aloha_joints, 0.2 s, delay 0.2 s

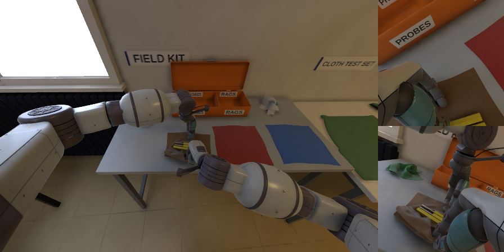R joints 54 39 -64 135 3 -83 77, 545 -5 879, 20 21 -96, 98 1 21, 0, tips 20 48 154, 31 64 155, 6 62 154. L joints 95 28 -89 91 68 -77 68, 696 -16 848, -47 -7 -88, -88 0 48, 21, tips 21 -38 154, 30 -79 155, 6 -78 154. Torso joints 481. Base. Head 0 45. Camera 196 0 1447, 71 0 -71, 0 -100 0
[1.666, 0.481, -1.551, 1.596, 1.183, -1.345, 1.180, 0.17, 0.021, -0.038, 0.154, 0.030, -0.079, 0.155, 0.006, -0.078, 0.154, 0.945, 0.688, -1.115, 2.354, 0.045, -1.442, 1.342, 0.00, 0.020, 0.048, 0.154, 0.031, 0.064, 0.155, 0.006, 0.062, 0.154, 0.481, 0.000, 0.000, 0.000, 0.001, 0.786]

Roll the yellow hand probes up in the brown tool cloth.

[1.665, 0.481, -1.551, 1.595, 1.184, -1.344, 1.179, 0.18, 0.021, -0.038, 0.154, 0.030, -0.078, 0.154, 0.006, -0.081, 0.155, 0.929, 0.693, -1.120, 2.363, 0.028, -1.441, 1.347, 0.00, 0.023, 0.066, 0.148, 0.029, 0.050, 0.151, 0.007, 0.058, 0.152, 0.481, 0.000, 0.000, 0.000, 0.001, 0.786]
